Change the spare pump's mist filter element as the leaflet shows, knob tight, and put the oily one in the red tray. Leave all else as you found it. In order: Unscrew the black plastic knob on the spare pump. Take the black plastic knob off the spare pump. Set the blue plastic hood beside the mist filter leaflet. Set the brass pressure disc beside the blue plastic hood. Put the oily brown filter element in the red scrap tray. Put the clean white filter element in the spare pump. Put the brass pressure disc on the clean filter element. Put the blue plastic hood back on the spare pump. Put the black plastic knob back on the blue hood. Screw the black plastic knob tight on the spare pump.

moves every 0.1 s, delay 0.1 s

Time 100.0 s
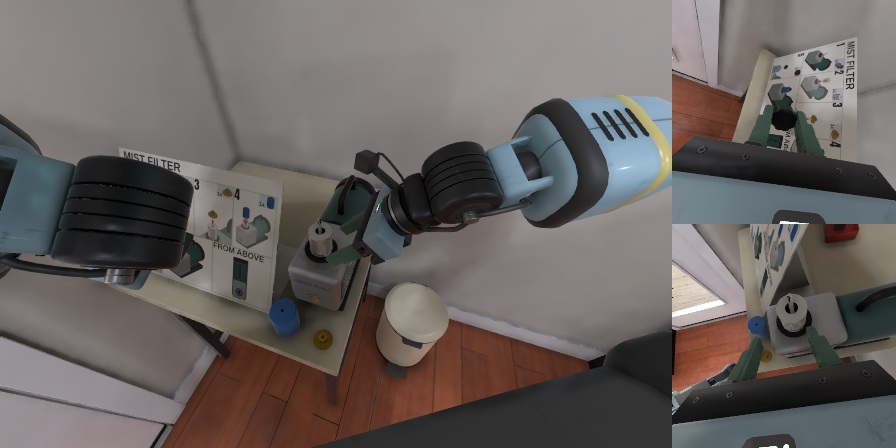C546 R503586320437575522532499595062e612527300 L433570310443567547527461588030e395505262 E488546

R511538474501493507500
R509540476501494506500e514532491 L500500500
R506541477501494506500e510532492
R503541478501494506500e507534493
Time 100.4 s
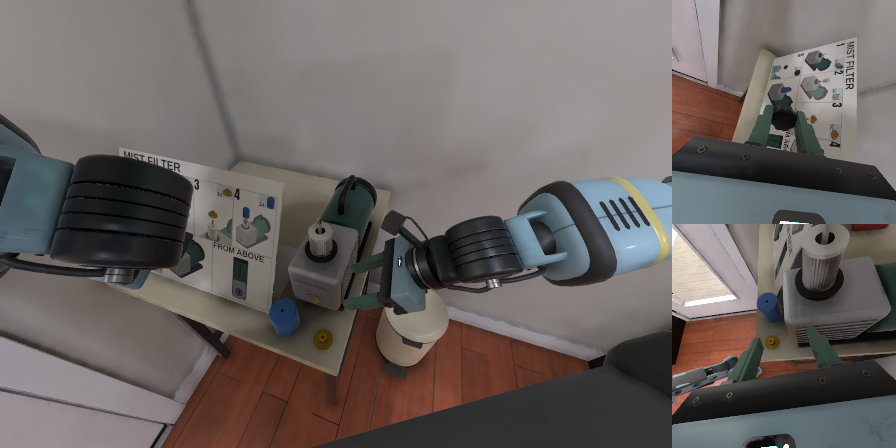C546 R509603308429568516521500598062e621542296 L433570310443567547527461588030e395505262 E488546

R500541481500494506500e504537493
R494536485500494506500e500539494
R490529489500495506500e497536495
R489520494501496505500e495528497
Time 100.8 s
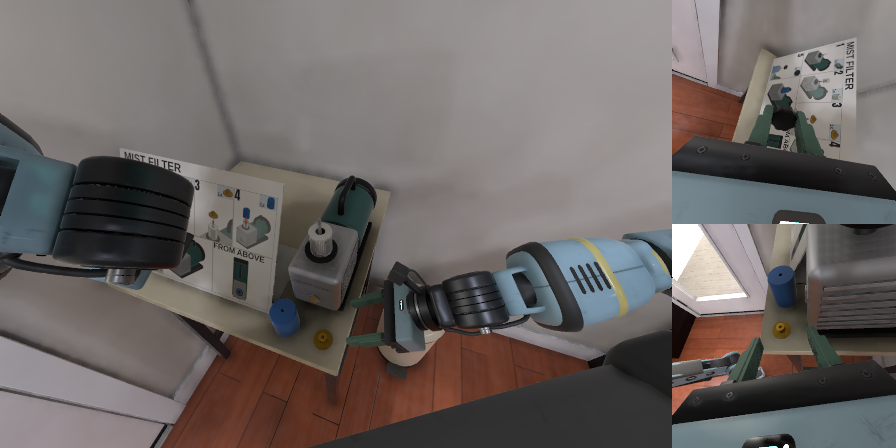C546 R508621300422561509512500599062e623558293 L433570310443567547527461588030e395506262 E488546

R490511498501498503500e495518499
R495505500500499501500e497509500
Re499503500
hold
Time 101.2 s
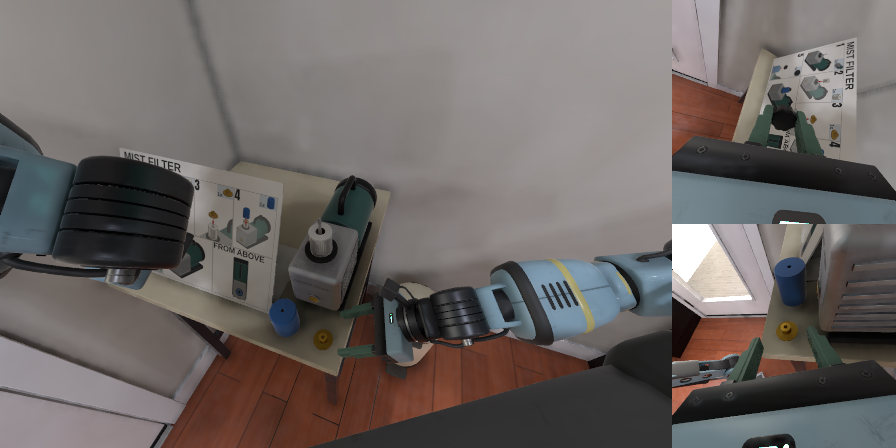C546 R505627298418558506508500600062e621567292 L433570310443567547527461588030e396505262 E488546

hold
hold
R493506501500500500474
R486513502
R480517503e484526502
